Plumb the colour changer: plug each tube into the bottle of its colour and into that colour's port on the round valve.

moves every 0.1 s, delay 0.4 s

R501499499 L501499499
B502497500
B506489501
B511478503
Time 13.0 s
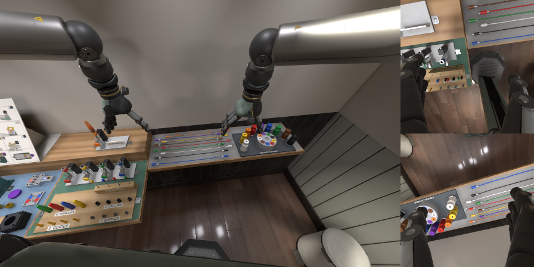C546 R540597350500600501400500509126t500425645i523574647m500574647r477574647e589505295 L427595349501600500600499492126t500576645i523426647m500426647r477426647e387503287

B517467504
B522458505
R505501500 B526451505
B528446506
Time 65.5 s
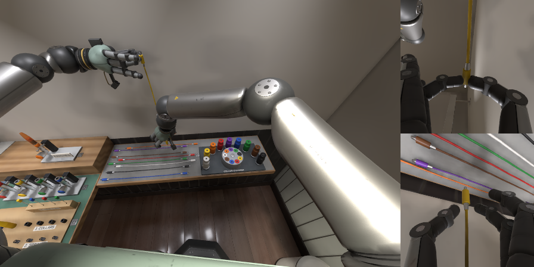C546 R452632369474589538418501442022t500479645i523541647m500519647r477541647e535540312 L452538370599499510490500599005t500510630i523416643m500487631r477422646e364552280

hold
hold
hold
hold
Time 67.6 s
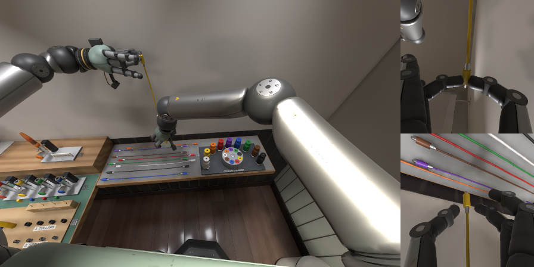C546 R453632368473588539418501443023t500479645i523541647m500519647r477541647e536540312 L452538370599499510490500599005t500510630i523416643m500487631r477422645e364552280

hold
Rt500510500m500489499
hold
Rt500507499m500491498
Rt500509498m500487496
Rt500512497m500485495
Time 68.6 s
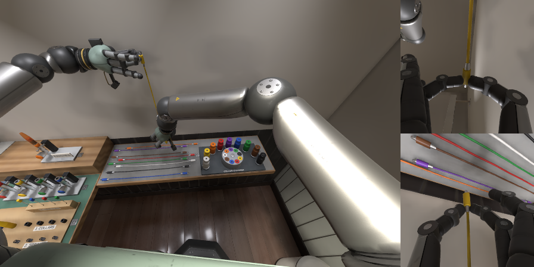C546 R453632368473588540418501443004t500488646i523541647m500510647r477541647e536540312 L452538370599499510490500599005t500510630i523416643m500487631r477422646e364552280

Rt500498500m500499500 Lm500514492r500501500
Rm500499500
Rt500493500m500507501
Rt500488500m500510500
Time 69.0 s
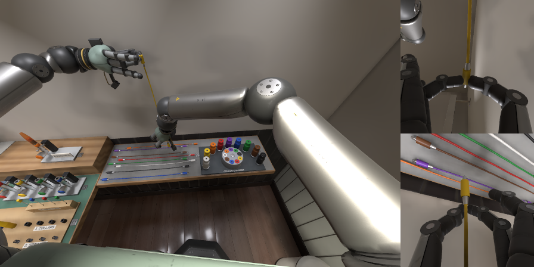C546 R453632368473588540418501443000t500493645i523541647m500506645r477541647e536540312 L452538370599499510490500599005t500510630i523416643m500487631r477422645e364552280

Rm500510500
Rt500493500m500509501
hold
hold
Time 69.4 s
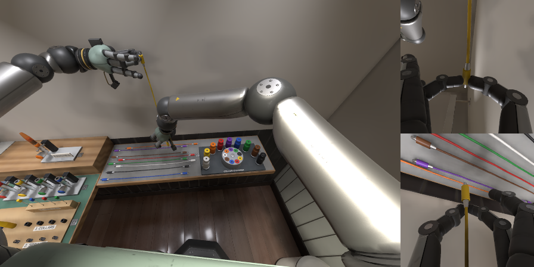C546 R453632368473588540418501443000t500490645i523541647m500507646r477541647e536540312 L452538370599499510490500599005t500510630i523416643m500487631r477422645e364552280

Rm500501500
hold
hold
hold
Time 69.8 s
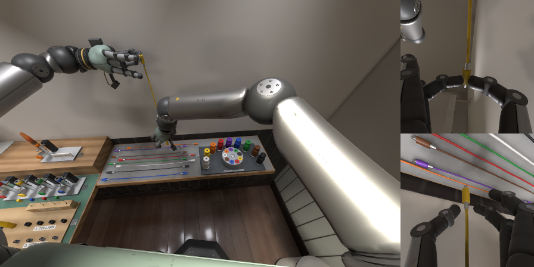C546 R453632368473588540418501443021t500479645i523541647m500518647r477541647e536540312 L452538370599499510490500599005t500510630i523416643m500487631r477422645e364552280

hold
hold
hold
hold
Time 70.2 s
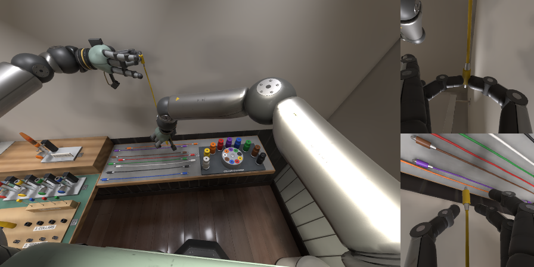C546 R453632368473588540418501443022t500479645i523541647m500519647r477541647e536540312 L452538370599499510490500599005t500510630i523416643m500487631r477422645e364552280

hold
hold
hold
hold
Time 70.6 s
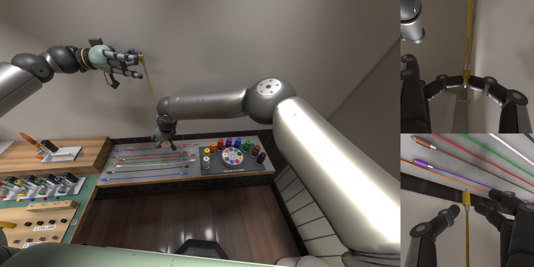C546 R453632368473588540418501443022t500479645i523541647m500519647r477541647e536540312 L452538370599499510490500599005t500510630i523416643m500487631r477422645e364552280

hold
hold
hold
hold
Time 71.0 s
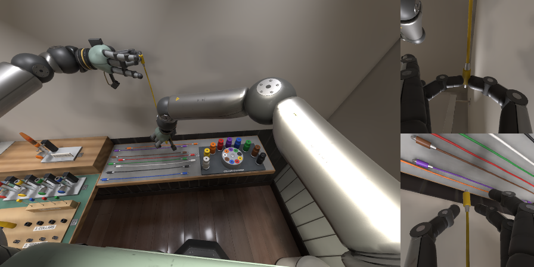C546 R453632368473588540418501443022t500479645i523541647m500519647r477541647e536540312 L452538370599499510490500599005t500510630i523416643m500487631r477422645e364552280

hold
hold
hold
hold
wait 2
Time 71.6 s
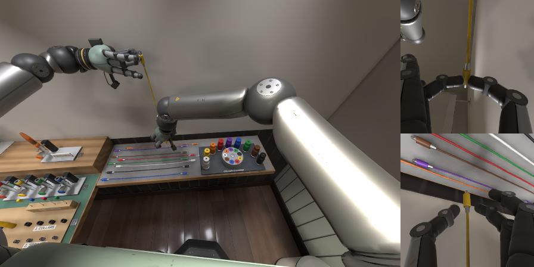C546 R453632368473588540418501443022t500479645i523541647m500519647r477541647e536540312 L452538370599499510490500599005t500510630i523416643m500487631r477422645e364552280

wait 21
R502498498
R502497497499500500500
hold
hold
hold
Rt500511500m500490500
hold
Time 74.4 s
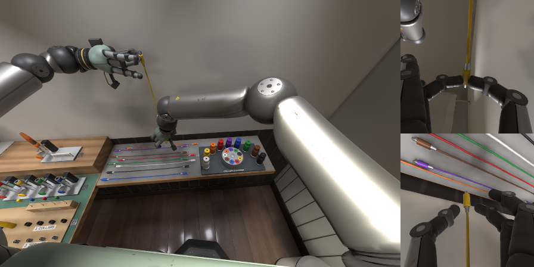C546 R453631368473588539418500443022t500479645i523541647m500519647r477541647e537540312 L452538370599499510490500599005t500510630i523416643m500487631r477422645e364552280

Rm500489499
hold
Rt500505499m500492497
Rt500507499m500489496
Rt500508497m500486494
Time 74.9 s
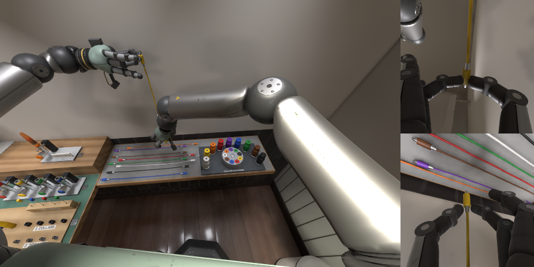C546 R453632368473588539418500443010t500485645i523541647m500513647r477541647e537540312 L452538370599499510490500599005t500510630i523415643m500487631r477422645e364552280

Rt500510496m500485493
Rt500511495m500484492
Rt500511495
hold
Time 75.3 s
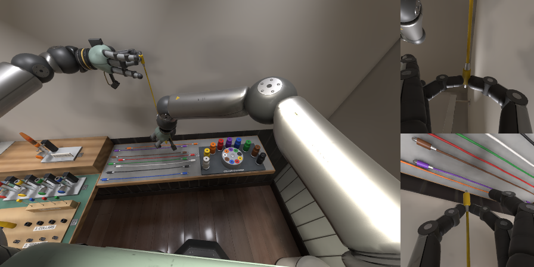C546 R453631368473588539418500443003t500489646i523541647m500509647r477541647e537540312 L452538370599499510490500599005t500510630i523415643m500487631r477422645e364552280

hold
Rt500485499m500508499
Rt500488498
Rt500490496m500508499
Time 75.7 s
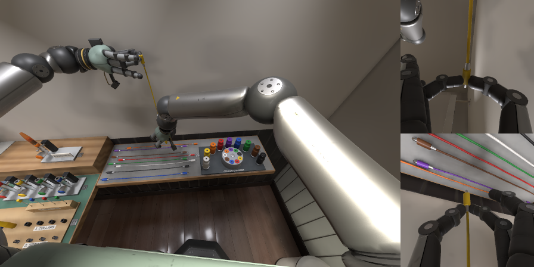C546 R453631368473588539418500443001t500490645i523541647m500509646r477541647e537540312 L452538370599499510490500599005t500510630i523415643m500487631r477422645e364552280

Rt500490499m500510501
Rt500497501m500505501
Rt500500502
Rm500500501
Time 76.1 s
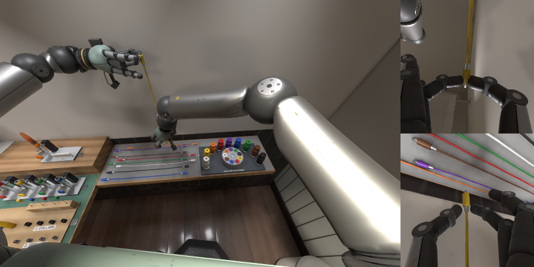C546 R453632368473588539418500443012t500483644i523541647m500512645r477541647e537540312 L452538370599499510490500599005t500510630i523415643m500487631r477422645e364552280

hold
hold
hold
hold
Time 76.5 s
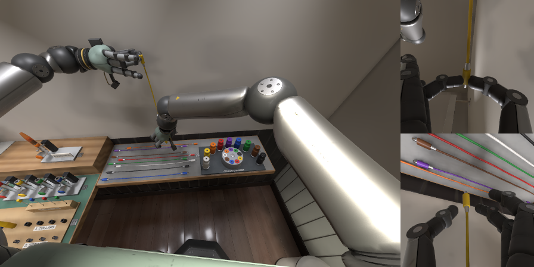C546 R453632368473588539418500443026t500477644i523541647m500520646r477541647e537540312 L452538370599499510490500599005t500510630i523415643m500487631r477422645e364552280

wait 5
Rt500512500m500490499
hold
Rm500489499
Rm500493499
Rt500504500m500493499
Rt500506500m500490498
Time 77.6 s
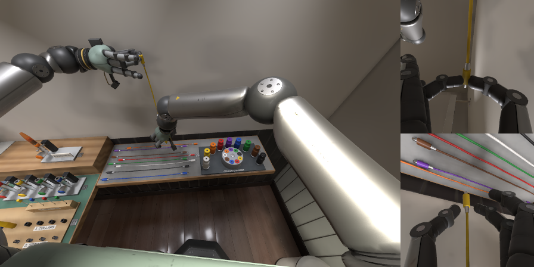C546 R453632368473588539418500443015t500482645i523541647m500516646r477541647e537540312 L452538370599499510490500599005t500510630i523415643m500487631r477422645e364552280

Rt500508499m500488497
Rt500509498m500486495
Rt500511497m500484493
Rt500512495
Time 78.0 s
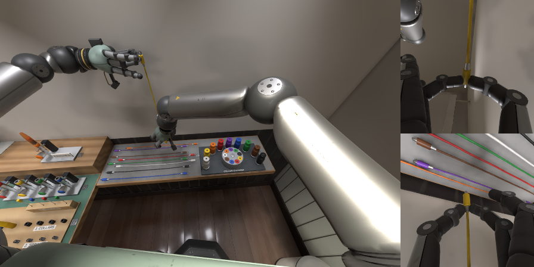C546 R453631368473588539418500443004t500488645i523541647m500510647r477541647e537540312 L452538370599499510490500599005t500510630i523415643m500487631r477422645e364552280

hold
hold
Rt500484500m500508499
Rt500487498
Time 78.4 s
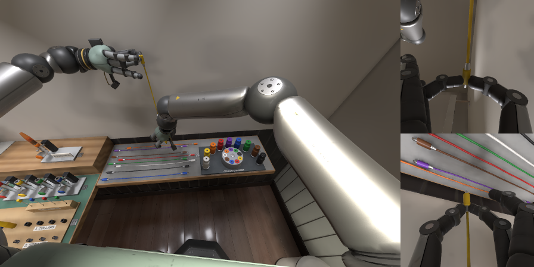C546 R453631368473588539418500443002t500489647i523541647m500509648r477541647e537540312 L452538370599499510490500599005t500510630i523415643m500487631r477422645e364552280

Rt500489497m500508499
Rt500490499m500510500
Rt500497500m500505500
Rt500500501
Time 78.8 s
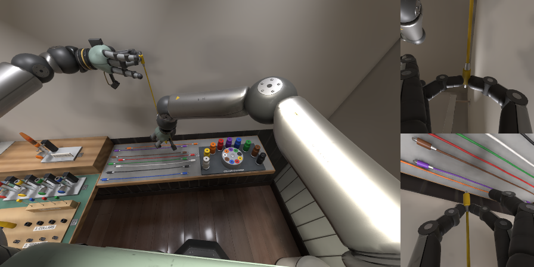C546 R453631368473588539418500443007t500485646i523541647m500511647r477541647e537540312 L452538370599499510490500599005t500510630i523415643m500487631r477422645e364552280

Rt500503500
Rm500499500
Rt500502500
hold
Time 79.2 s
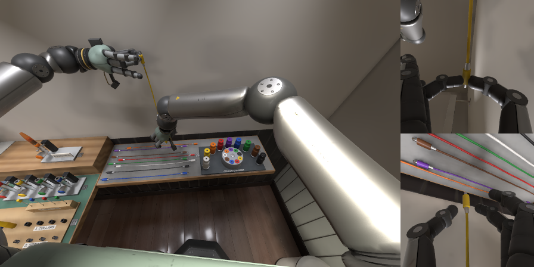C546 R453632368473588539418500443027t500476645i523541647m500520646r477541647e537540312 L452537370599499510490500599005t500510630i523415643m500487631r477422645e364552280

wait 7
R501499500
R501499501500499499500
hold
hold
R501499499
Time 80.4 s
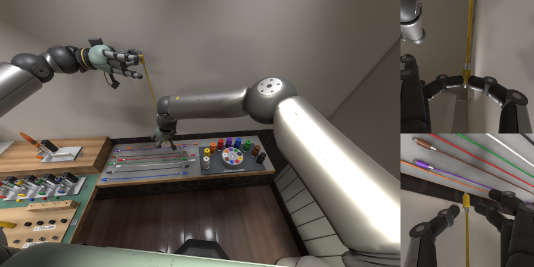C546 R453632368473588539418500443023t500479645i523541647m500519646r477541647e537540312 L452538370599499510490500599005t500510630i523415642m500487631r477422645e364552280

hold
Rt500509500m500491500
Rt500511500m500490500
Rt500510500m500490499
Rm500493499
